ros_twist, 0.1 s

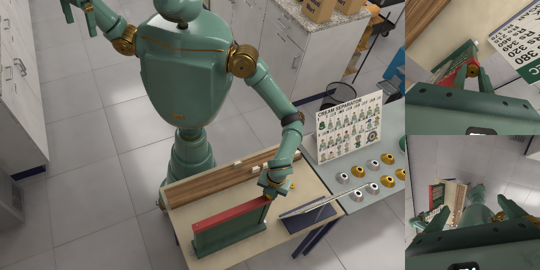R 283 -220 861, 15 -1 -99, -42 -91 -5, 110. L 369 450 297, 0 0 -100, 17 98 0, 26. Base. Camera 944 350 1364, -58 -17 -79, -28 96 0

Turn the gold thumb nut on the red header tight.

right_twist: {linear: {x: 0.000, y: 0.000, z: 0.000}, angular: {x: 0.00, y: 0.00, z: 0.00}}
right_gripper: {position: 0.110}
left_twist: {linear: {x: 0.000, y: 0.000, z: 0.000}, angular: {x: -0.01, y: 0.02, z: -1.87}}
left_gripper: {position: 0.015}
cmd_vel: {linear: {x: 0.000, y: 0.000}, angular: {z: 0.00}}
